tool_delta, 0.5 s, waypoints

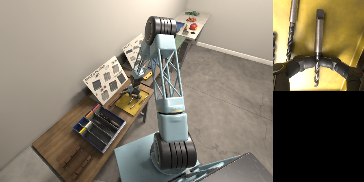R -30 932 682, -10 99 5, -89 -11 45, 4, tips 0 -17 157, 30 121 160, 0 11 158, -30 121 160. Camera 942, 0 78 63, 100 0 0

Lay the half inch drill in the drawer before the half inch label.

R500500489501500500496t500516491i500491507m500477486r500491507
